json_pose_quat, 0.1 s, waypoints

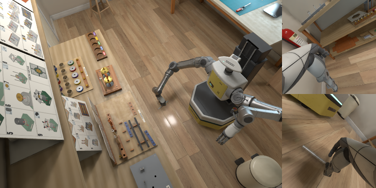R 521 -305 43, 10 4 -99, -32 95 1, 12, tips 16 30 122, 18 69 123, 7 47 80, -11 44 71. L 424 440 736, 0 0 -100, -97 -26 0, 104, tips 9 10 133, 25 -112 135, 6 -113 136, -11 -113 131. Base. Camera 1047 617 2061, -15 -50 -85, -91 41 -8
{"right": {"position": [0.521, -0.305, 0.043], "rotation": [0.051, -0.160, 0.986, 0.014], "gripper": 0.012, "thumb": [0.016, 0.030, 0.122], "index": [0.018, 0.069, 0.123], "middle": [0.007, 0.047, 0.080], "ring": [-0.011, 0.044, 0.071]}, "left": {"position": [0.424, 0.440, 0.736], "rotation": [0.001, 0.794, -0.608, 0.000], "gripper": 0.104, "thumb": [0.009, 0.010, 0.133], "index": [0.025, -0.112, 0.135], "middle": [0.006, -0.113, 0.136], "ring": [-0.011, -0.113, 0.131]}, "base": [0.000, 0.000, 0.000]}

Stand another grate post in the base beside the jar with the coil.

{"right": {"position": [0.515, -0.306, 0.038], "rotation": [0.024, -0.151, 0.988, 0.006], "thumb": [0.017, 0.031, 0.122], "index": [0.017, 0.071, 0.124]}, "left": {"rotation": [0.002, 0.794, -0.608, 0.002], "thumb": [0.009, 0.010, 0.134], "middle": [0.007, -0.112, 0.135]}, "base": [-0.001, 0.000, 0.000]}
